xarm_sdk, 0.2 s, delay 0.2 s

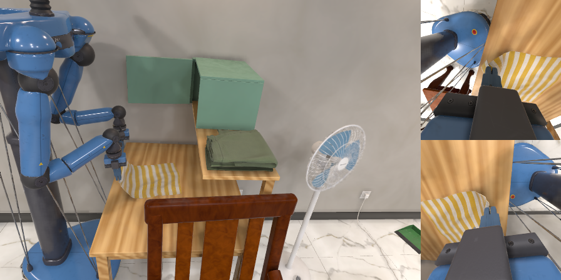R 269 -50 125, 8 1 -100, -99 -14 -8, 2. L 235 196 128, 2 -8 -100, 99 15 1, 2. Base. Camera 528 -1119 932, 14 87 -47, 99 -10 10
right.set_servo_cartesian([268.5, -50.3, 125.1, -175.7, -0.2, -81.7])
right.set_gripper_position(22)
left.set_servo_cartesian([234.9, 195.7, 128.1, 179.6, 4.5, 98.5])
left.set_gripper_position(16)
base.move(0.0, 0.0, 0.0)

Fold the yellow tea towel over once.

right.set_servo_cartesian([227.0, -56.7, 86.3, -172.9, -0.2, -81.7])
right.set_gripper_position(2)
left.set_servo_cartesian([194.1, 189.3, 90.0, 177.5, 0.2, 98.5])
left.set_gripper_position(12)
